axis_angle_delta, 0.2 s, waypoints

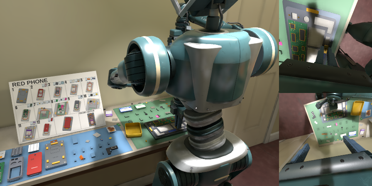R 396 -130 366, 0 0 -100, 0 100 0, 110. L 243 -54 41, 0 2 -100, -100 -1 0, 12. Base. Camera -518 461 656, 84 -34 -44, -37 -93 0

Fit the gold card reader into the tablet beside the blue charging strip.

right position: 0.0 0.0 0.0
left position: 0.2 -1.9 -0.6; rotation: -0.38 0.01 0.92 0.5; gripper: 0.0
base: 0.0 0.0 0.0
